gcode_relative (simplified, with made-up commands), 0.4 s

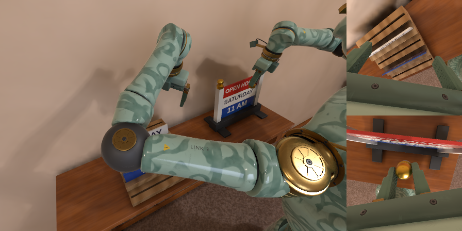R 528 -71 240, 27 14 -95, 41 -91 -2, 27. L 515 343 304, 33 8 -94, -63 -73 -28, 110. Base. Camera 1 511 638, 74 -27 -61, -40 -91 -8

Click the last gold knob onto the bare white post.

T1 G91 G1 X35.2 Y-62.3 Z54.2 A-0.1 B0.0 C-11.2 S0.0
